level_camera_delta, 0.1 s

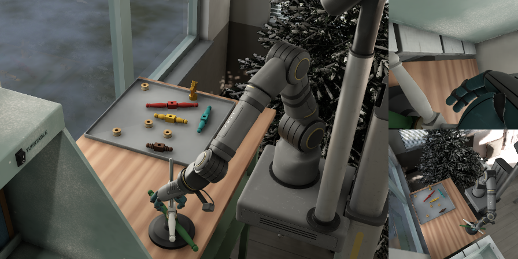R -41 1035 1038, 3 94 35, -100 4 -2, 35, tips 13 16 104, 18 63 105, 4 63 105. Base. Camera 1149, 1 60 80, 100 -2 0

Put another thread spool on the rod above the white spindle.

R459456480500500500501t500499500i500501500m500501500
